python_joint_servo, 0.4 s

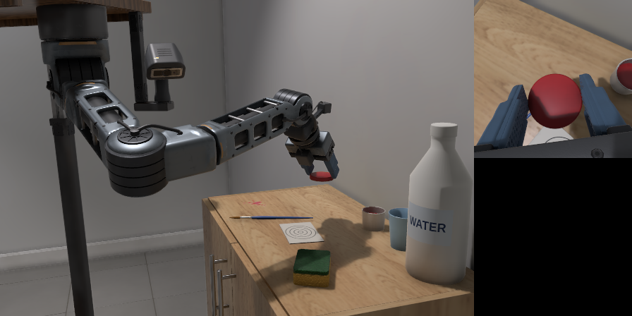R joints 52 73 -85 110 84 -61 167, 860 123 136, 25 61 -75, 92 -38 0, 56. Torso joints 230. Camera 917 -1006 428, -23 95 -22, 97 22 -3
arm.servo_j([0.914, 1.272, -1.476, 1.925, 1.469, -1.057, 2.908])
arm.gripper.move(0.056)
torso.move(0.230)

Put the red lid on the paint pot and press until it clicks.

arm.servo_j([0.874, 1.284, -1.449, 1.715, 1.451, -1.022, 2.902])
arm.gripper.move(0.050)
torso.move(0.229)
